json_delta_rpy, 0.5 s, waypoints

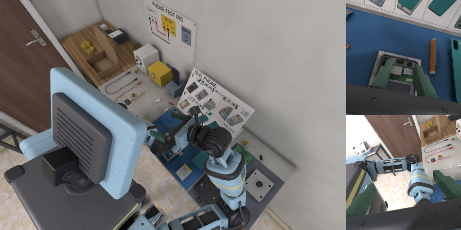R 379 -62 417, -12 93 -33, 97 4 -25, 110. L 496 -46 37, 69 -12 -71, -16 -99 1, 41. Base. Camera 191 -296 945, 38 37 -85, 64 -77 -5

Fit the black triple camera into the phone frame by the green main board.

{"left": {"position": {"x": 0.0, "y": 0.0, "z": 2.0}, "grip": 0.42}, "base": {"forward": -0.1, "left": -0.1, "turn_left": 0.0}}
